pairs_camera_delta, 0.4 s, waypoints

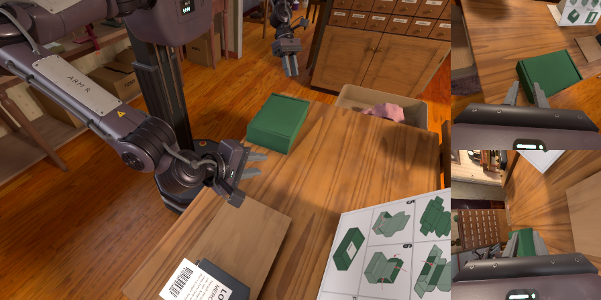R 79 34 537, 75 -3 66, -28 89 35, 30. L 251 -291 848, 23 97 10, -82 25 -51, 30. Base. Camera 1324, -4 -70 -72

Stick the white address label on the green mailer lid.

R: position x=-30 y=+60 z=-68 rotation rx=+11.9 ry=+7.0 rz=-0.9 | L: position x=-14 y=+1 z=-9 rotation rx=+6.6 ry=-16.8 rz=+0.8 | base forward=+0 left=+0 turn_left=+0.0
